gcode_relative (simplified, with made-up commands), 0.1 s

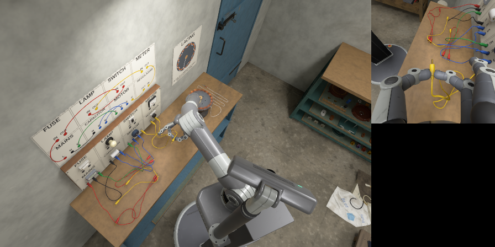R 569 127 986, -39 60 -69, 75 64 14, 5, tips 0 -16 159, 30 94 177, 0 12 161, -30 94 177. Base. Camera -119 443 2381, 47 -26 -85, -38 -92 7

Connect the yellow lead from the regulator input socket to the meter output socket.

G91 G1 X-0.8 Y-1.3 Z9.3 A0.2 B0.2 C-1.6 S0.0
M100 (middle) 0.0 -1.0 -1.0
